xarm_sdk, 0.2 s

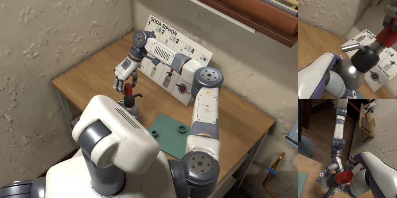R 602 -96 266, 0 -2 -100, -44 90 -2, 38, tips 15 20 124, 23 73 125, 6 73 125, -10 40 66, -21 39 59. L 606 -105 105, 25 -93 -26, -97 -26 -1, 71, tips 15 -5 125, 21 -90 126, 4 -91 126, -12 -92 122, -27 -92 108. Base. Camera -269 -41 1240, 63 -10 -77, -17 -99 -1
right.set_servo_cartesian([602.4, -96.0, 266.1, -178.9, -0.5, -153.8])
right.set_gripper_position(334)
right.move_thumb(15.0, 20.4, 124.3)
right.move_index(23.3, 73.0, 125.1)
right.move_middle(6.3, 73.2, 125.1)
right.move_ring(-10.0, 40.1, 66.0)
right.move_little(-21.3, 39.0, 59.2)
left.set_servo_cartesian([605.7, -105.5, 105.1, -178.2, -74.9, -76.6])
left.set_gripper_position(626)
left.move_thumb(15.5, -4.8, 124.7)
left.move_index(21.2, -90.4, 125.7)
left.move_middle(4.0, -90.6, 125.5)
left.move_ring(-12.4, -92.4, 121.7)
left.move_little(-27.0, -92.2, 108.1)
base.move(0.0, 0.0, 0.0)

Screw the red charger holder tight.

right.set_servo_cartesian([602.5, -96.3, 266.1, -178.8, -0.5, -153.9])
right.set_gripper_position(251)
right.move_thumb(14.9, 25.4, 124.3)
right.move_index(23.3, 69.0, 125.1)
right.move_middle(6.3, 68.2, 125.1)
right.move_ring(-10.1, 40.6, 65.4)
right.move_little(-21.6, 38.9, 58.5)
left.set_servo_cartesian([605.9, -105.4, 105.1, -178.8, -74.8, -76.1])
left.set_gripper_position(495)
left.move_thumb(16.5, -27.9, 123.6)
left.move_index(21.1, -78.8, 126.4)
left.move_middle(3.9, -86.3, 125.3)
left.move_ring(-12.1, -87.7, 121.7)
left.move_little(-27.0, -93.0, 108.2)
